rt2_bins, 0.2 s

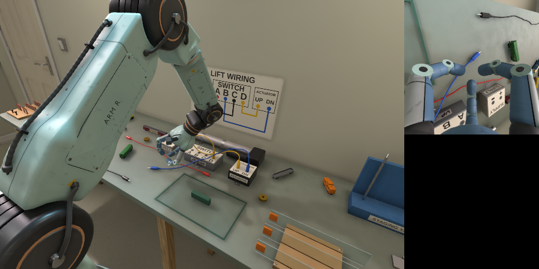R 420 156 932, -28 53 -80, 58 76 30, 25, tips 0 -20 133, 18 10 133, -18 10 132. Base. Camera -55 -287 1391, 74 45 -49, 53 -85 2

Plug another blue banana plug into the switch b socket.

0 129 139 115 128 130 128 210 128 128 128 128 128 128 128 128 128 128 128 128
